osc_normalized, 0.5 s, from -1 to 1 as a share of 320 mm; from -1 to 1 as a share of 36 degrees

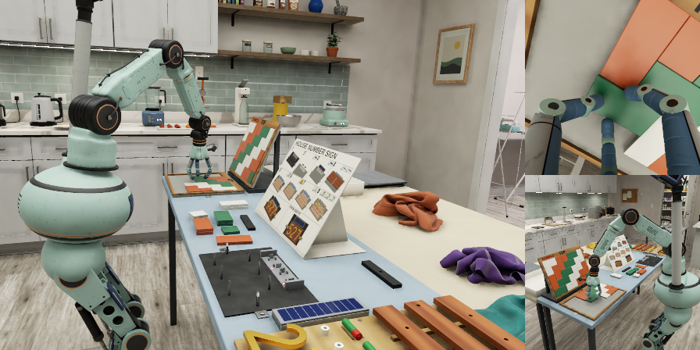R 412 355 836, 2 16 -99, -10 -98 -16, 37, tips 0 -20 143, 28 9 146, -28 8 146. Base. Camera -56 -1372 1232, 41 89 -21, 91 -41 3

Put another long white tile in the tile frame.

[-0.003, -0.137, 0.119, 0.001, -0.001, 0.264, -0.29, 0.000, -0.080, 0.005, 0.080, 0.054, 0.009, -0.079, 0.058, 0.009, 0.000, 0.000, 0.000]
